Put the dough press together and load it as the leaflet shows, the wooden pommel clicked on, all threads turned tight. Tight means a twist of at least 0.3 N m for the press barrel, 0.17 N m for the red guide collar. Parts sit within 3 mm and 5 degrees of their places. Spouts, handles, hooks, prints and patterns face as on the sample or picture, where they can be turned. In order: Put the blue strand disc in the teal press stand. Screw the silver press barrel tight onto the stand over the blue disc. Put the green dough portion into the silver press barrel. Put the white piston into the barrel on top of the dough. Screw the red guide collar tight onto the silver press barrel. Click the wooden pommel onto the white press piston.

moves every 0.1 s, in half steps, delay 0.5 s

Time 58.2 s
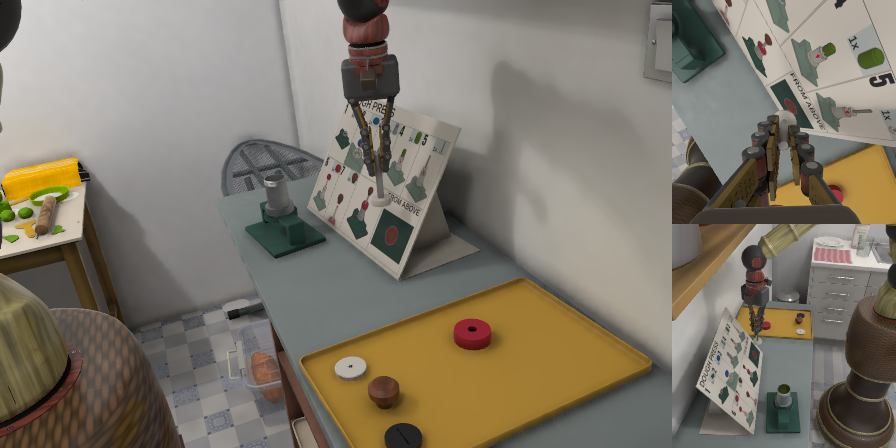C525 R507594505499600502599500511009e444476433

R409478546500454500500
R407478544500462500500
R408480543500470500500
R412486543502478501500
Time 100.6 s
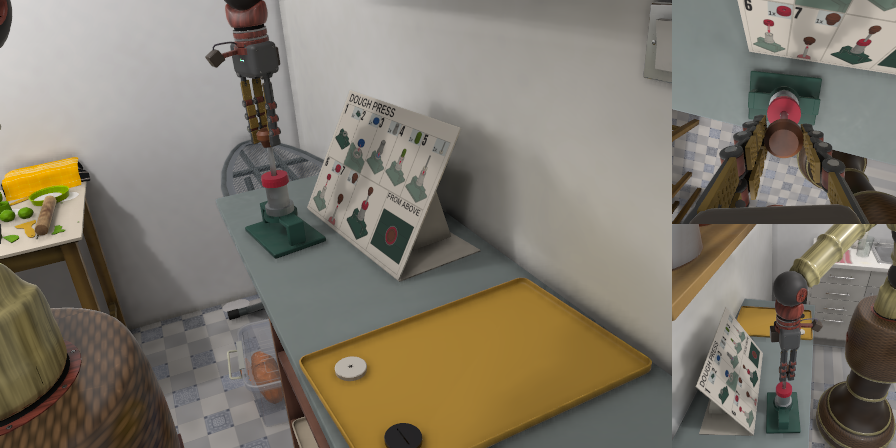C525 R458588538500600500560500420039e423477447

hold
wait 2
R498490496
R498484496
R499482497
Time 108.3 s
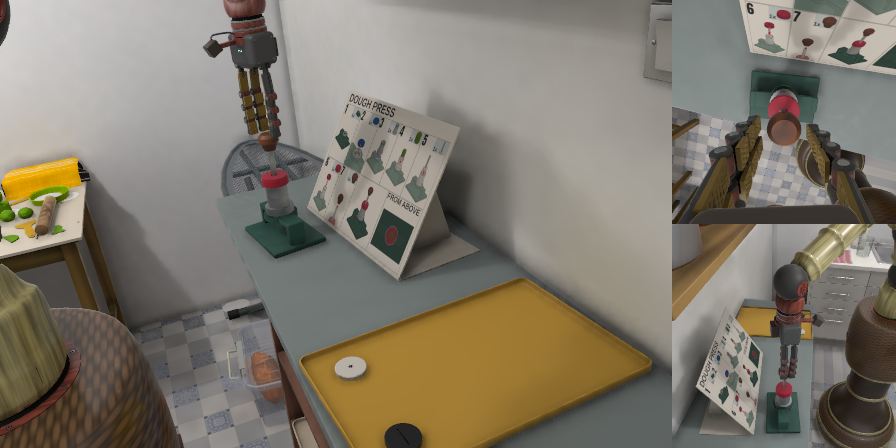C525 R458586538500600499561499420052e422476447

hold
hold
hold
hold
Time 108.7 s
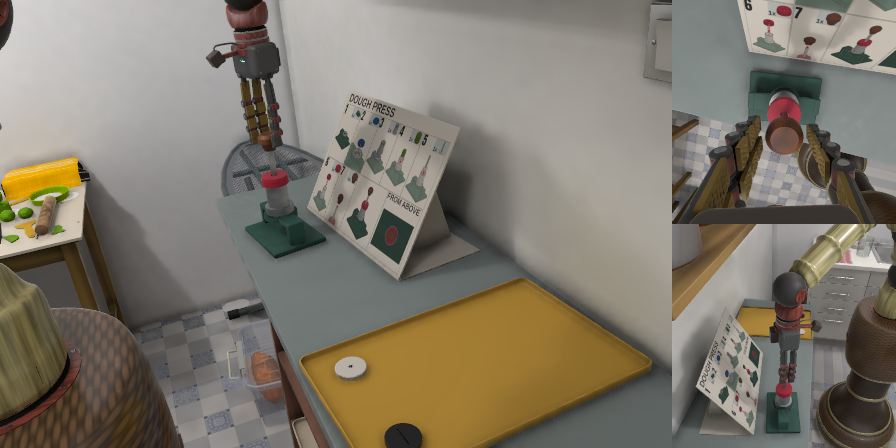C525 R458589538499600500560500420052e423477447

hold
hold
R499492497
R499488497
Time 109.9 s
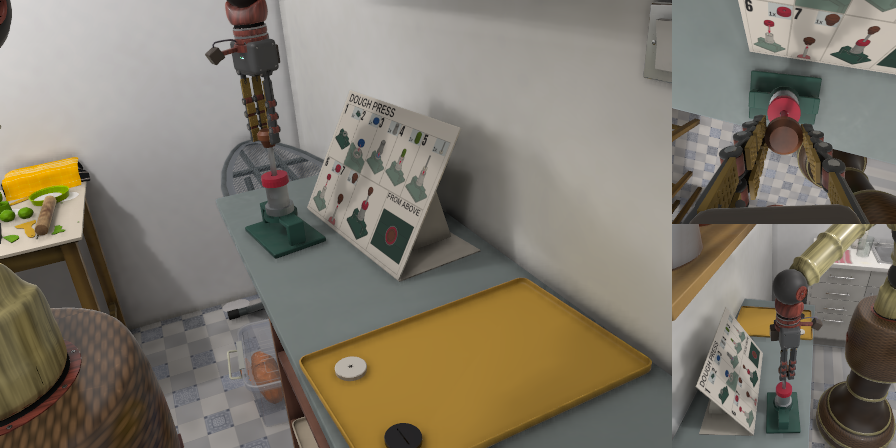C525 R458587538499600500561500420039e423476447

R499506497500500500518
R499504497
hold
R498496496
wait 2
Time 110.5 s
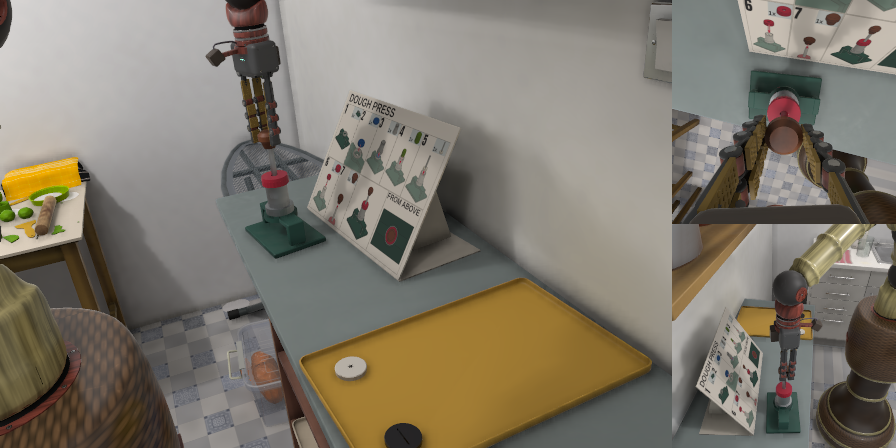C525 R458589538499600500560500420039e423477447

hold
hold
hold
hold
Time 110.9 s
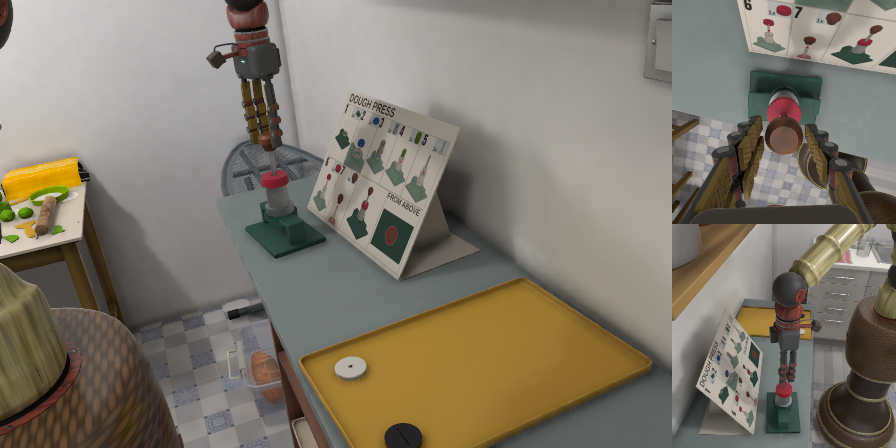C525 R458589538499600500560500420057e423477447

R498482496
R498468496
R499460494
R500462486
R503466462
R505472437
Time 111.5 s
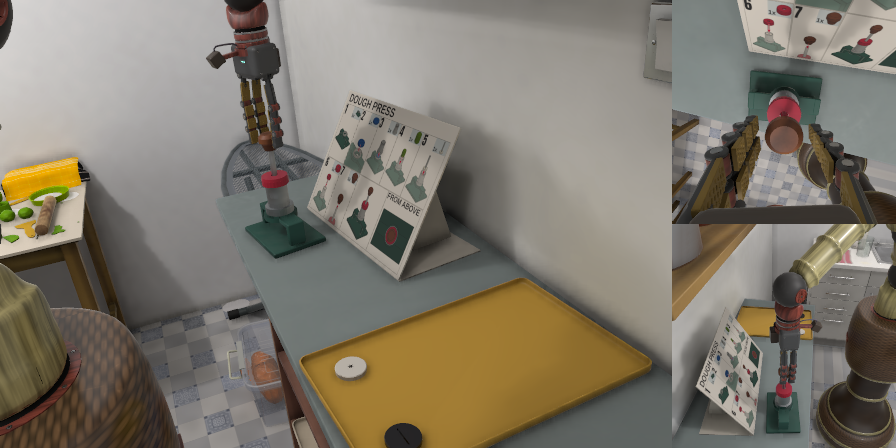C525 R458588538499600499560500420057e423477447

R505476415
R505478403
R505480403
R505484411
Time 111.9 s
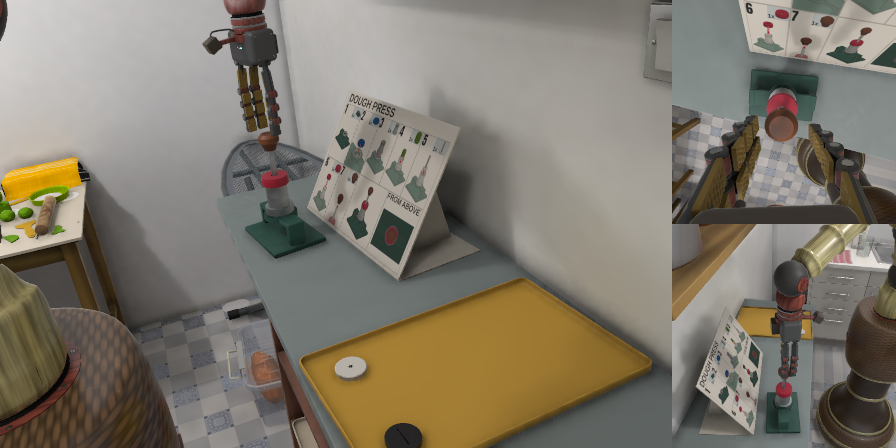C525 R459581535499600500561500420057e422473443

R505488434
R502492456
R501496479
hold
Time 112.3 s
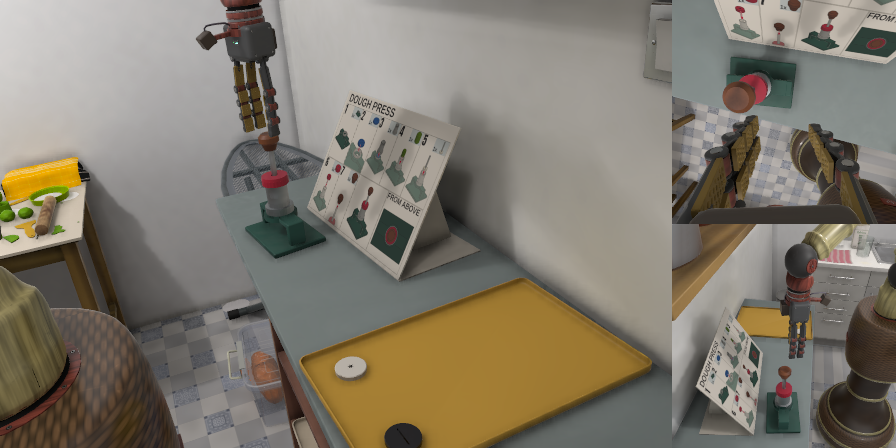C525 R460577516499600501560501420057e419463428

Re504496512
R498496496
hold
hold
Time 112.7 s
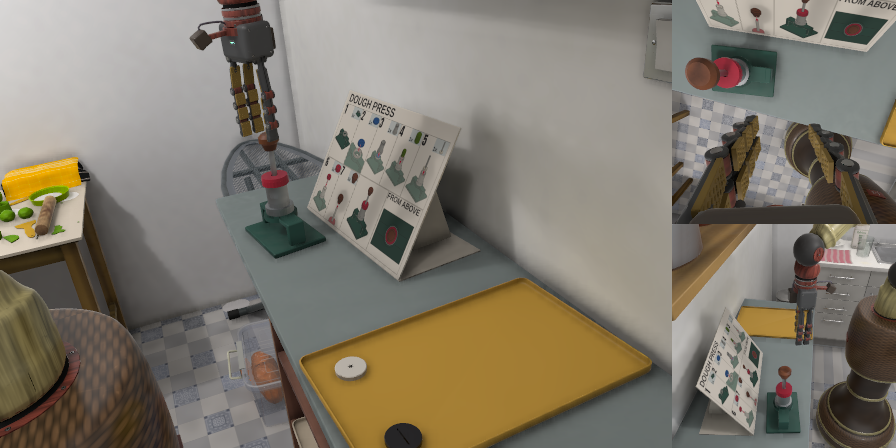C525 R461575506499600500561501420057e418460421

hold
hold
hold
hold
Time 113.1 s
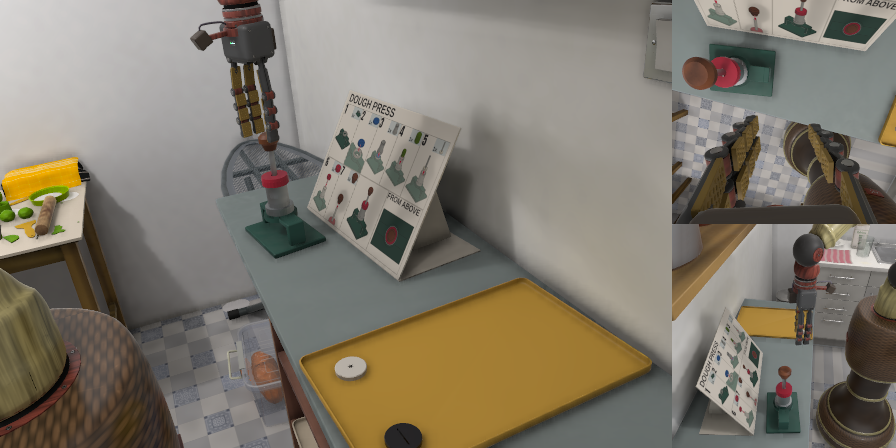C525 R461575506499600500560500420057e418459421

hold
hold
hold
hold
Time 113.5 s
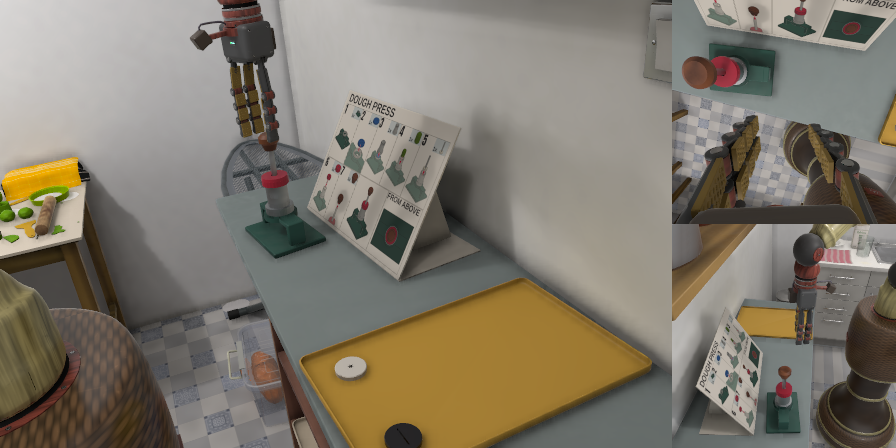C525 R461575506499600500560500420057e418459421

hold
hold
hold
hold
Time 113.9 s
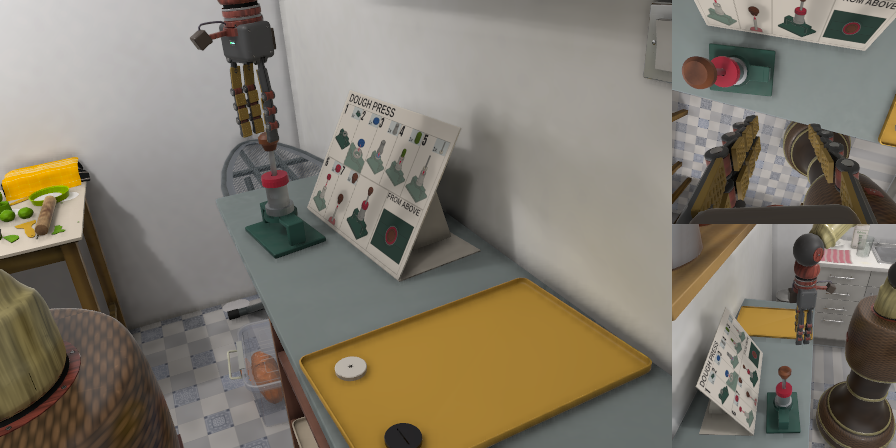C525 R461575506499600500560500420057e418459421

done
